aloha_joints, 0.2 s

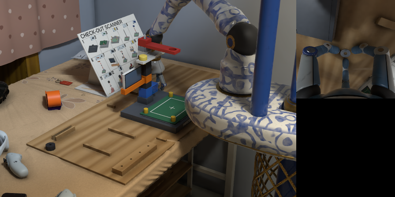R joints 33 63 10 83 -16 36 2, 538 -230 8, 0 0 -100, 96 -29 0, 33, tips 0 -25 132, 21 12 132, -21 12 132. Torso joints 571. Base. Camera -429 1369 829, 48 -77 -42, -85 -53 -1
[0.568, 1.101, 0.183, 1.442, -0.284, 0.626, 0.043, 0.23, 0.000, -0.025, 0.132, 0.021, 0.012, 0.132, -0.021, 0.012, 0.132, 0.571, 0.000, 0.000, 0.000]

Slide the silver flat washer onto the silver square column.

[0.567, 1.105, 0.182, 1.439, -0.284, 0.625, 0.043, 0.22, 0.000, -0.022, 0.133, 0.020, 0.012, 0.133, -0.019, 0.012, 0.133, 0.571, 0.000, 0.000, 0.000]
